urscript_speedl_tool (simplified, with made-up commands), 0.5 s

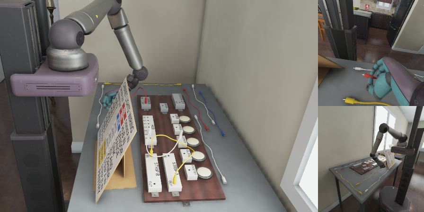R -199 653 1186, -10 89 -45, -99 -5 13, 1, tips 17 35 106, 19 56 108, 7 45 63, -10 41 57, -22 41 51. Base. Camera 1510, 3 46 89, 100 -6 0

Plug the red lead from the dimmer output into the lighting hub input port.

speedl(in_tool([-0.008, 0.020, -0.187, -0.10, -0.73, -0.46]), a=5)
rq_move(255)
set_thumb([0.000, 0.000, 0.000])
set_index([0.000, 0.000, 0.000])
set_middle([0.000, 0.000, 0.000])
set_ring([0.001, 0.003, -0.002])
set_little([0.000, 0.000, 0.000])
set_base([0.000, 0.000, 0.000])
